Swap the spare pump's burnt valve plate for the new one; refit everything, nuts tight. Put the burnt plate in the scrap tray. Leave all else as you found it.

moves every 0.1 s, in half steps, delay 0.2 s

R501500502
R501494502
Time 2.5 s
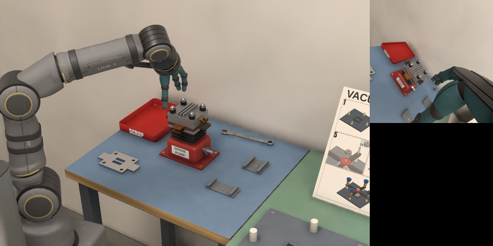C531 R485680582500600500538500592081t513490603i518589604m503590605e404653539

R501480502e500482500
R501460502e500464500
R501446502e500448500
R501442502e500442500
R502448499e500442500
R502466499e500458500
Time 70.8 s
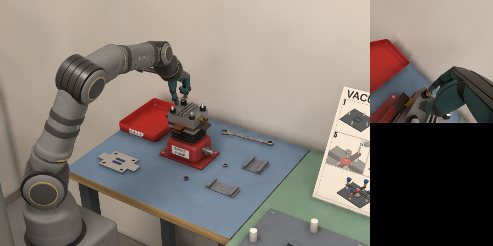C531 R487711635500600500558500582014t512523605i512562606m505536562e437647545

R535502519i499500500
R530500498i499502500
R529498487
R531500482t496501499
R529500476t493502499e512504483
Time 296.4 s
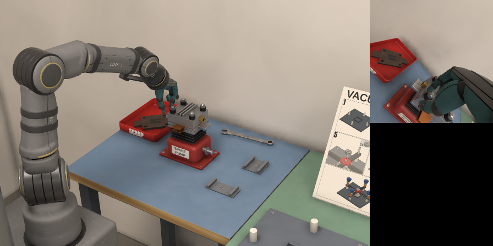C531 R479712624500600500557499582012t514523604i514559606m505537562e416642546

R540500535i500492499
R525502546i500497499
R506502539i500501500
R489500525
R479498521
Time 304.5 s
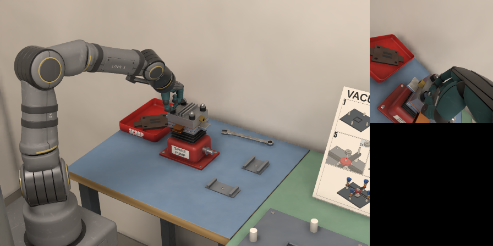C531 R483715626500600500562500579003t514528591i516549592m505538553e414644554

R500502500500546500500
R500502500500546500500
R500502500500546500500
R500502500500546500500
R500502500500546500500
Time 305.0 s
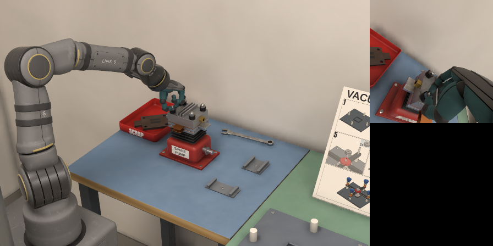C531 R483715626500600500582500557003t513528591i516548592m505538553e406646560

R500502500500548500500
R500502500500548500500
R500502500500548500500t508522485m500500499
R500502500500546500500
R500502500500546500500
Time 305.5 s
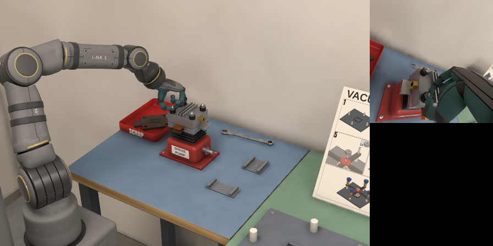C531 R483715626500600500596500529003t511527591i516548592m505538553e398652569

R500502500500546500500
R500502500500546500500
R501502502500546500500
R499502503500548500500
R499502503500548500500
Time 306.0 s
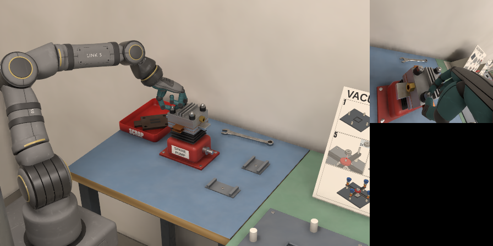C531 R483715625500600500600500500003t512527591i516548592m505537552e393660578

R499502503500546500500
R500502504500546500500
R502502504500546500500
R502502504500546500500
R503500501500498500500
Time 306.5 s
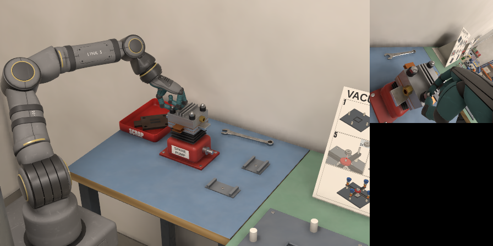C531 R483715625500600500595500469003t512527591i516548592m505537552e393667585

hold
hold
hold
hold
hold
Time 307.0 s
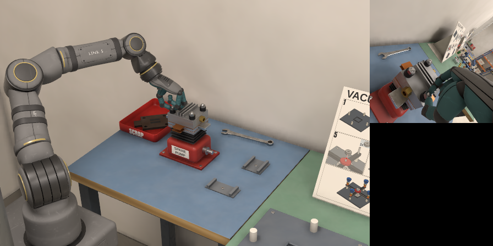C531 R483715625500600500593500463003t512527591i516548592m505537552e394668586

R503500501
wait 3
Rt508523484i505480483
Rt504513494i502488493
Rt499500500i500499500
Rt500499500i500501500
R502500504t500498500i500502500
Rt501498500i500503500
Rt501497500i500503500
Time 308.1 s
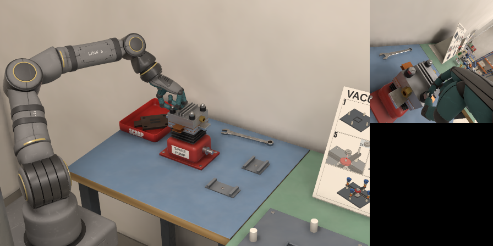C531 R483715625500600500593500464004t512526591i516548593m505537552e394668586

Rt501494499i499508499m500499504
Rt501496499i499506499m500500505
Rt501499499m500500505
Rt501501500m500500505
Rm500500505
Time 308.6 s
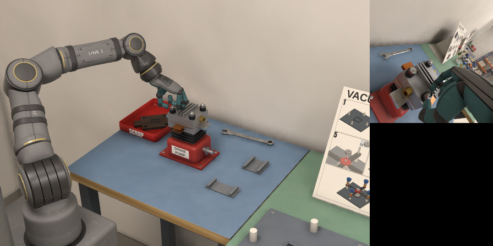C531 R483715625500600500593500464013t513520590i515556592m505537555e394668586

R502498499
Rt500501500
Rm500500501
R502498499
hold
hold
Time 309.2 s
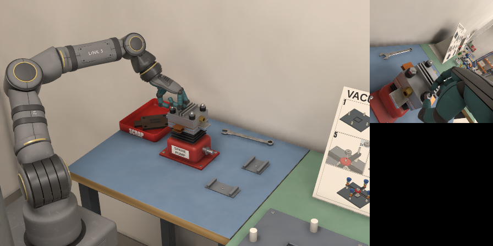C531 R483715625500600500593500464013t514522590i515557592m505537562e394668586

R502500499500480500500
R502502499500458500500
R502502499500440500500
R502502499500436500500
R502502499500450500500
hold
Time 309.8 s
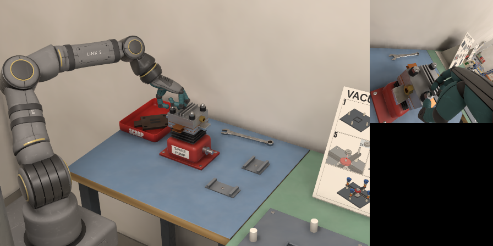C531 R483715625500600500599500484013t514522590i515557592m505537562e393664582

hold
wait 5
R504500498
hold
hold
hold
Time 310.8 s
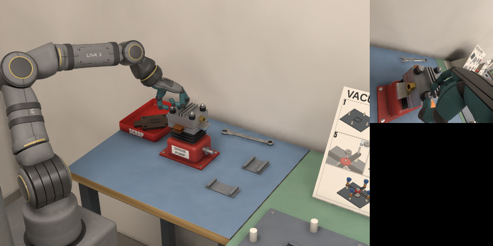C531 R483715625500600500600500502013t514522590i515557592m505537562e393659577

hold
Rt500505500i500495500
hold
Ri500495500
Rt500499500i500495500
Rt500497500i501495500
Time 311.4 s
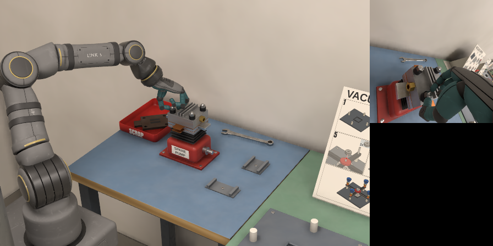C531 R483715625500600500600500502007t514525591i515553592m505537562e394659577

Ri501495500
Ri501495500
Rt501505498i501495497
Rt501514494i502488492m500500498
Rt503521489i504482485m500500497
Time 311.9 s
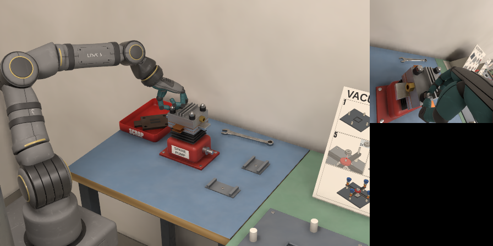C531 R483715625500600500600500502007t514523591i516548593m505537562e394659577

Rt503521488i504480483
Rt503522487i504478482m500500497
R500498500
Rm500500497
R500500500
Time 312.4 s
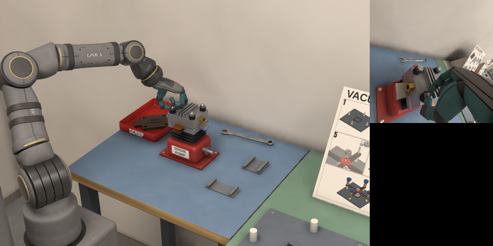C531 R483715625500600500600500501004t514526590i515549593m505537558e394659577

hold
Rm500500498
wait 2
R500500500500506500500m500500498
R500500500500520500500
R500500500500532500500
R500500500500540500500
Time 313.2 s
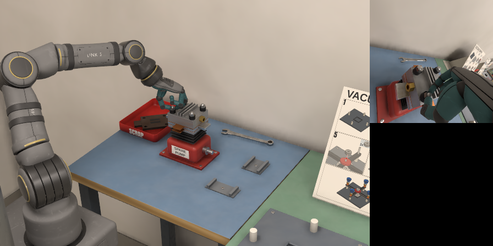C531 R483715625500600500600500500004t514527590i515549593m505537554e393659577

R499500498500544500500
R499500498500544500500
R499500498500546500500
R499502498501546502500
R500502500500546500500
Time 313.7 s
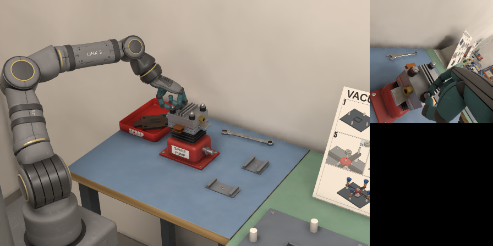C531 R483715625500600500596500474002t512527590i516547592m505537553e393665583

R500502500500546500500
R501502502500546500500
R501502502500546500500t507522485i504480483m500501500
R501502502500544500500
R501502502500544500500
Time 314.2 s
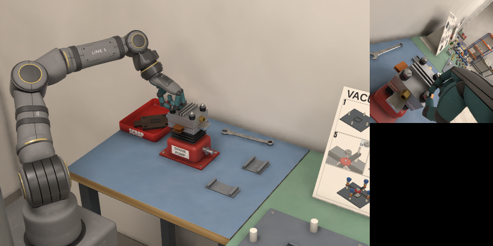C531 R483715625500600500584500445003t511527591i516547592m505537553e396671589

R502502504500544500500
R503500501500500500500t509523485i504479484
hold
hold
hold
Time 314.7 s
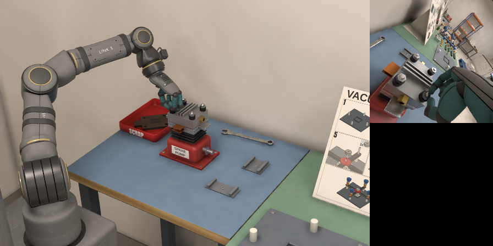C531 R482715624500600500570500428000t509529590i516545591m505538553e402675593

Rt506517489i504481485
hold
R501500502500500500500t507517488
R501502502t507518487i505480483
hold
Ri505480482
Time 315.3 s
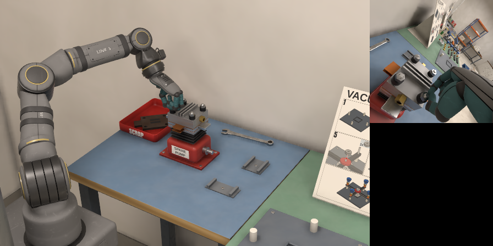C531 R483715623500600500573500432000t511537589i516542591m505538553e400673591

Rt508519486
R501500502500500500500
Rt509517487i505481483
Rt508515487i505483483
Ri505484484
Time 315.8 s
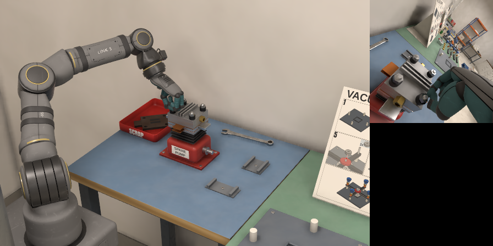C531 R483715622500600500573500431000t510541588i517538590m505538553e400673591

R497498508t507513488i505486485
R494498511500496500500t505504495i503495493m500499502
R494500516500494500500t502489501i501512501m500497505
Rt501479504i499521503m500499508
Rt503480503i500521504
Rt501484503i499513502m500501505
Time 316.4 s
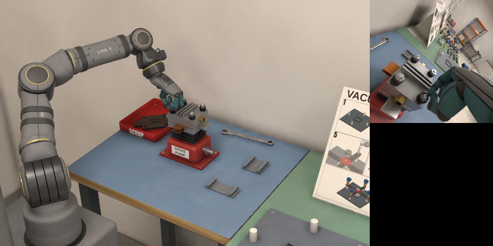C531 R483715623500600500573500432000t509537587i517543589m506536556e400673591

Rt504492501i499504500
Rt503498500i500499499
Rt502501500i499498500
hold
Rt500502500i499499500
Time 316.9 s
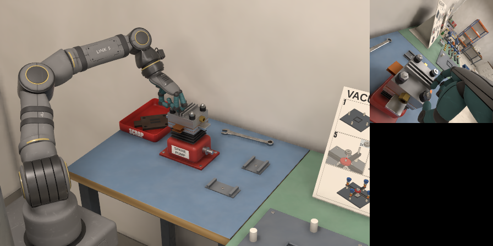C531 R482715625500600500574500433016t513519590i516559592m506537562e400674591

hold
hold
R502498504t501501500i499499499
R501500506
R500500511i500499500
R501502513
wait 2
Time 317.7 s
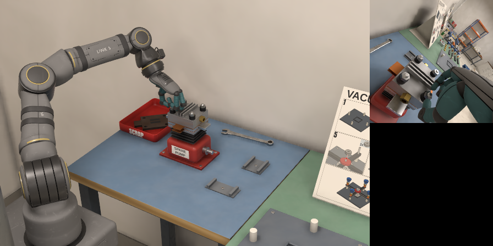C531 R482715625500600500574500433012t514522590i514557591m506537563e400674592

hold
hold
R502482499
R503468501500496500500
R509462500500478500500
R516468502500454500500
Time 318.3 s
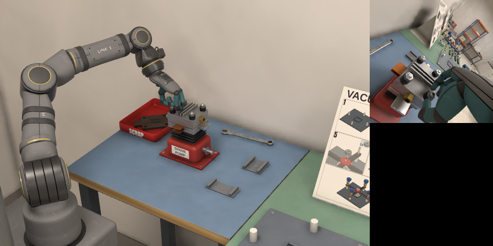C531 R482715627500600500574500433012t514522590i515557592m506537563e401674592

R524480500500432500500
R529488500500418500500
R531496501500410500500
R533498500500408500500
R531500501500406500500
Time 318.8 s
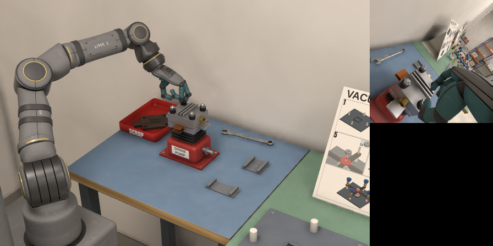C531 R485709627500600500591500458012t514522590i515557592m506537563e399667587

R531500501500406500500
R531502501500406500500
R533502500502408499500
R533502500503408501500
R534498502503406501500
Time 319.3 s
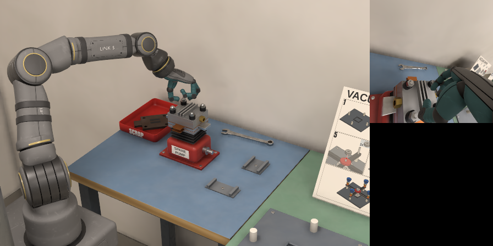C531 R491709627499600499598501520012t514522590i515557592m506537563e403654574

R534496502502406499500
R534494502502406499500e575498477
R534496502502406499500e573510496
R532496503503406501500e574522513
R532500503503408501500
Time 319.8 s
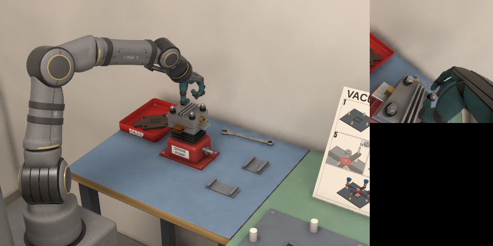C531 R497710628500600498568501573012t514522590i515557592m506537563e419648563

R529502502503414503500
R525510502503430503500
R520520500503448501500
R511528500503468501500
R506532499
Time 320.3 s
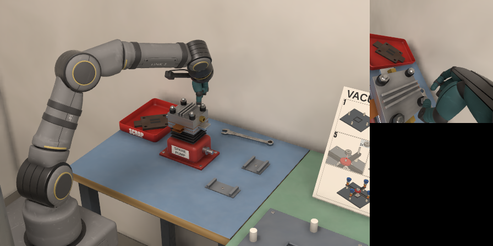C531 R503710628500600499515501599012t514522590i515557592m506537563e434653566

R502526499
hold
hold
hold
hold
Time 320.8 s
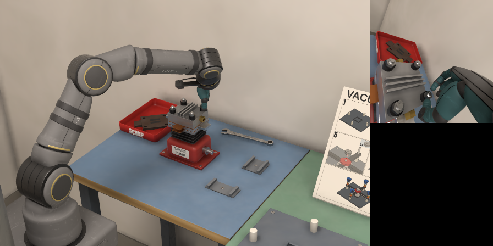C531 R505715628500600500501500600012t514522590i515557592m506537563e438656567

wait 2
Rt500504500i500495500
hold
Ri500495500
Rt500503500i500495500
Ri500495500
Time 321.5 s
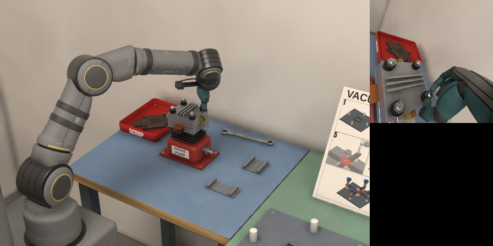C531 R505715628500600500501500600007t514525590i515553592m506537563e438656567

Rt500501500i501495500
Rt500498500i500499499
Rt501507496i502492494m500500498
Rt502516491i503484489m500500497
Rt503522487i505480485
Rt503520488m500500497
Rt503522487i504479484m500500497
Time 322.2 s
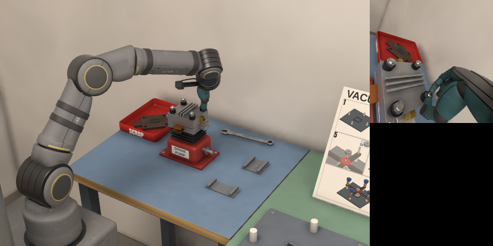C531 R505715628500600500501500600004t515527590i516549592m506537561e438656567

hold
Rm500500497
R499500498500508500500t504521486i505478483
R499500498500520500500
R501500497500534500500m500500498
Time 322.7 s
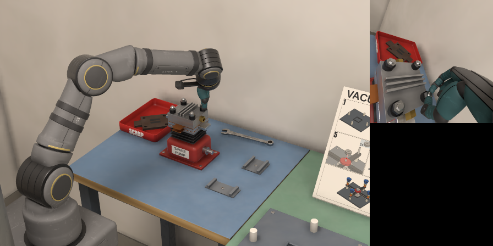C531 R505715628500600500501500600003t514528590i515549592m506537557e438656567

R501500497500542500500
R501502497498544501500
R501502497498544501500m500501498
R499502498500544500500
R499502498500546500500
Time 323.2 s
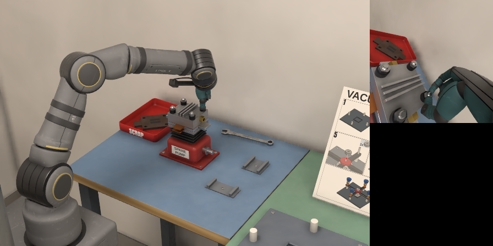C531 R505715628500600500521500598002t514528590i515549592m506537554e434654566

R499500498500546500500
R500500500500546500500
R500500500500546500500
R500500500500546500500
R500502500500546500500e464502518
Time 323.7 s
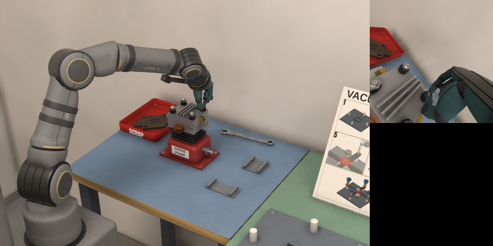C531 R505715628500600500549500587003t514528590i515549592m506538553e428651566

R500502500500546500500
R500502500500546500500
R500502500498546501500
R500502500498546501500
R500502500499546498500
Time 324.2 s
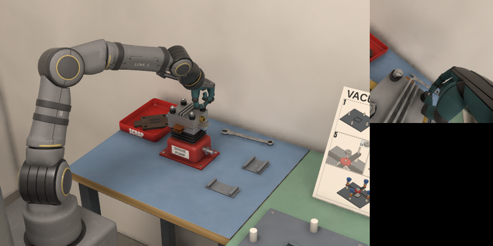C531 R505715627500600500573500568003t513528590i515549592m506538552e422651569

R500502500499546498500
R500502500499546498500
R500502500500546500500
R500500500500546500500
R500502500500546500500
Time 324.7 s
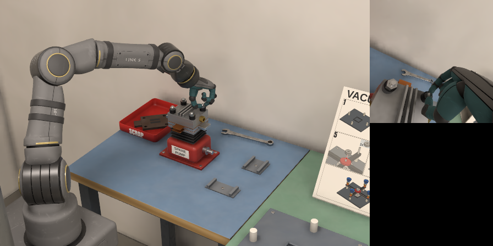C531 R505715627500600500590500543003t513528590i516549592m506538552e415654575

R500502500500546500500
R500502500500548500500
R500502500500548500500
R500502500500548500500t507522485
R500502500500546500500
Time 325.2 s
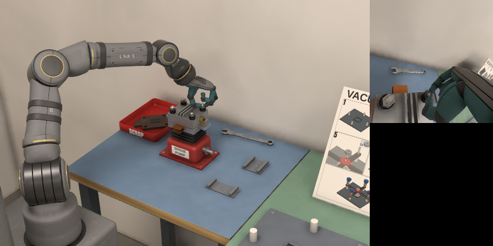C531 R504715627500600500599500515003t512527590i516549592m506538552e411661582

R500502500500546500500
R500502500500546500500
R500502500498546501500
R501502502497546499500e516546530
R501502502498546501500
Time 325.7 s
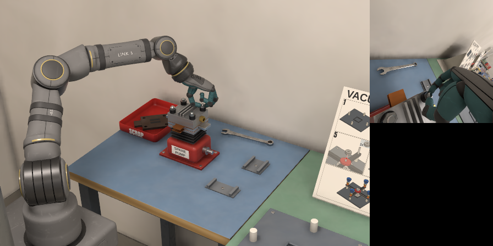C531 R504715627500600501599501484003t511527591i515549592m506538552e410668589

R501502502499546498500
R501502502500546500500
R499502503500546500500t509522485i505479484
R502502504500538500500
R503500501500496500500
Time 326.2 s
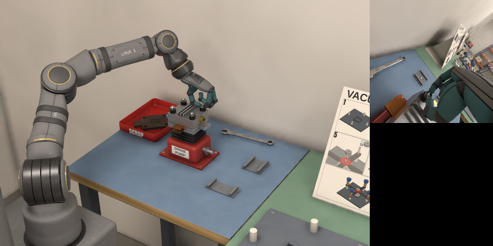C531 R504715627500600500589500455003t511527591i515548592m506538552e414676593

R503502503
Rt510523484i505481485
hold
hold
hold
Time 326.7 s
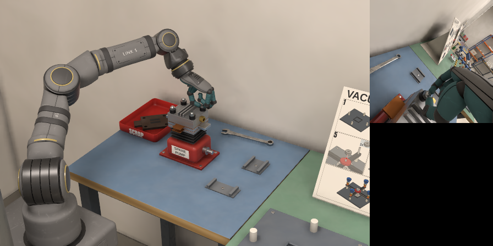C531 R504715626500600500586500450002t512528591i516546592m506538552e415676594

R503502503500500500500
hold
hold
hold
hold
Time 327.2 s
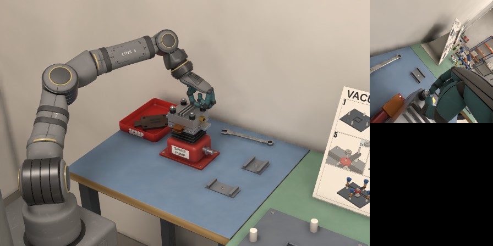C531 R503715626500600500587500450002t513528591i516546592m506538552e414676594

Rt506517491i503487491
R506500508t502505498i501496498
R508500512t500499500i500501500
Rt500498500
Rt501498500i500502500
Rt502498499i500502499
Rt502495499i499507499m500499502
Rt502493501i499509499m500500505
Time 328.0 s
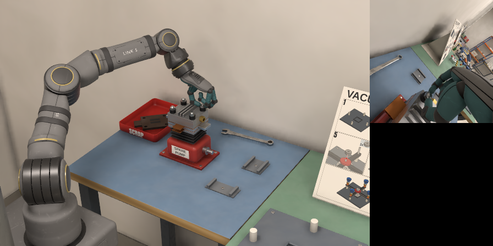C531 R504715627500600500587500450006t512525591i515549592m506538552e415676594

Rt501495500m500500505
Rt501500500i500503500m500500505
Rm500500505
Rt500503500
Rm500500503
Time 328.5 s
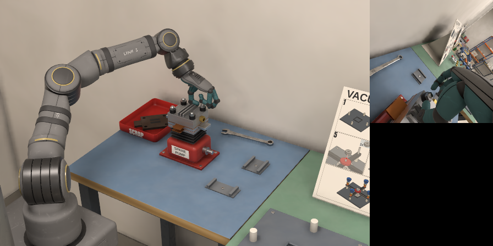C531 R504715627500600500587500450015t514520591i515557591m506537558e416676594

R500498500
hold
hold
R502498499
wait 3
R502482499
R501468497500496500500
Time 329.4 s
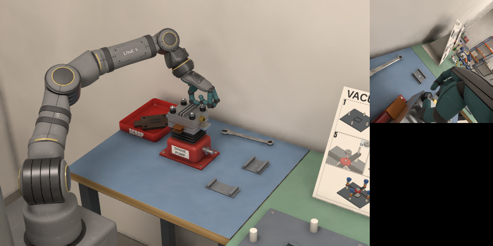C531 R504715627500600500587500450013t514522591i515557591m506537562e416676594

R498462495500476500500
R496468491500452500500
R492480488500430500500
R491490484500414500500
R488498483500408500500
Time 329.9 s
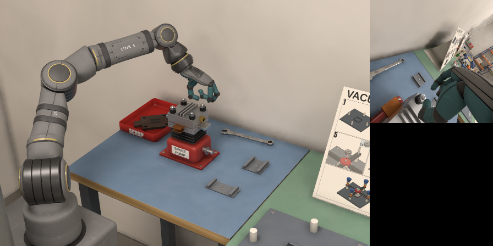C531 R504710627500600500593500463013t514522591i515557591m506537562e414673592

R487502482500404500500
R488502483500404500500
R490502483500404500500
R490502483500404500500e549434399
R490500483500402500500e557450406
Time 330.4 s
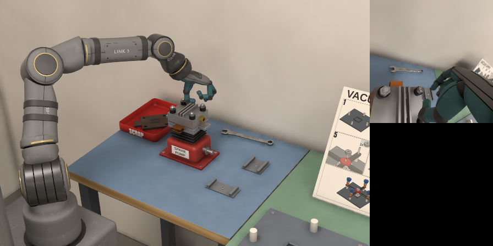C531 R501709623499600500597501525013t514522591i515557591m506537562e409656578

R488500483500402500500e557466422
R490496483502402499500e555480442
R491496484502402499500
R491496484503402501500
R492500486503406501500
